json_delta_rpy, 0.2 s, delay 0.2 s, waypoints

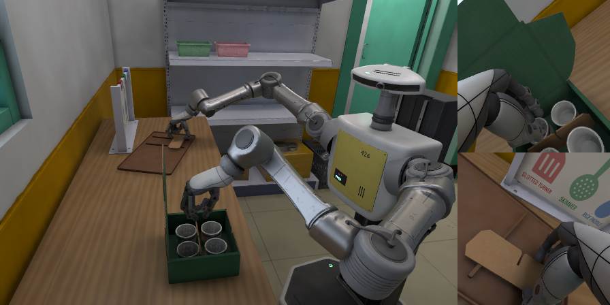R 564 -711 18, 0 0 -100, 89 -45 0, 29, tips 14 19 125, 17 82 125, 7 47 76, -11 43 67. L 679 62 132, 7 -1 -100, -98 19 -7, 10, tips 16 -37 135, 26 -64 136, 7 -63 135, -11 -43 71. Base. Camera 863 694 619, -34 -84 -43, -93 36 4

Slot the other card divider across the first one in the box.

{"right": {"position": {"x": -0.6, "y": -0.2, "z": 25.9}, "rotation": {"roll": -0.2, "pitch": -0.4, "yaw": 0.4}, "grip": 0.13, "thumb": {"thumb_x": 0.0, "thumb_y": 8.0, "thumb_z": -2.0}, "index": {"index_x": 1.0, "index_y": -9.0, "index_z": -3.0}, "middle": {"middle_x": 0.0, "middle_y": 0.0, "middle_z": -4.1}, "ring": {"ring_x": 0.0, "ring_y": 0.0, "ring_z": -3.0}}, "left": {"position": {"x": 0.1, "y": 0.0, "z": 0.2}, "thumb": {"thumb_x": 0.5, "thumb_y": 0.8, "thumb_z": -0.9}, "index": {"index_x": 0.0, "index_y": 0.8, "index_z": 0.0}, "middle": {"middle_x": 0.0, "middle_y": 0.6, "middle_z": 0.0}, "ring": {"ring_x": 0.0, "ring_y": 0.0, "ring_z": 0.1}}, "base": {"forward": -0.3, "left": 0.4, "turn_left": 0.0}}
